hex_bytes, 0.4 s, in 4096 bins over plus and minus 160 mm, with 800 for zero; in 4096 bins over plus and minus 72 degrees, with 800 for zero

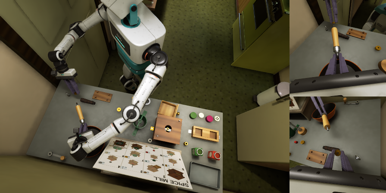R -422 950 404, 20 85 -49, -95 28 11, 25. L -333 953 176, -25 74 62, 93 0 37, 11. Base. Camera 1866, 5 93 37, 100 -5 0

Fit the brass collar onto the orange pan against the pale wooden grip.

95272E7BB98C9D49A6FF7800800800800800800FF8800800800
